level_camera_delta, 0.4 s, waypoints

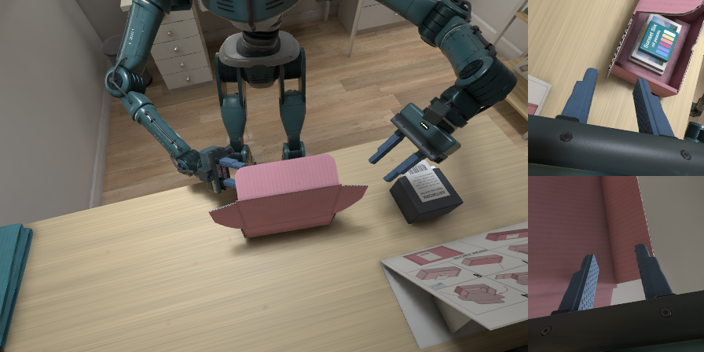R -86 512 300, 78 -41 -48, -7 -81 58, 40. L 214 462 281, -60 74 -29, -39 5 92, 40. Base. Camera 697, -6 86 50, 100 7 0

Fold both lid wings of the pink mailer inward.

R449493495558506502500 L500499500 B500500500
